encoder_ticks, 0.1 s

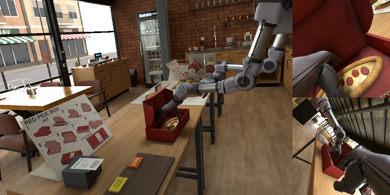R joints 10 -2 83 66 -74 -93, 497 -47 926, 30 48 -82, 9 84 53, 40, tips 15 20 124, 23 74 125, 5 74 125, -11 40 66, -27 37 59. L joints 12 -4 69 -19 -46 24, 551 260 852, 1 0 -100, -96 -27 0, 96, tips 15 15 122, 26 -108 123, 5 -109 124, -16 -109 120, -40 -103 103. Torso joints 616. Base. Camera -157 1206 1339, 66 -70 -27, -75 -65 -11
2163,2026,2994,2804,1209,988,40,15,20,124,23,74,125,5,74,125,-11,40,66,-27,37,59,2184,1999,2834,1836,1525,2324,96,15,15,122,26,-108,123,5,-109,124,-16,-109,120,-40,-103,103,616,0,0,2048

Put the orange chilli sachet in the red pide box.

2161,2026,2995,2803,1209,988,40,15,20,124,23,74,125,5,74,125,-11,40,66,-27,37,59,2146,1996,2967,1859,1433,2282,96,15,15,121,26,-108,123,5,-109,124,-16,-109,121,-41,-104,101,616,0,0,2048
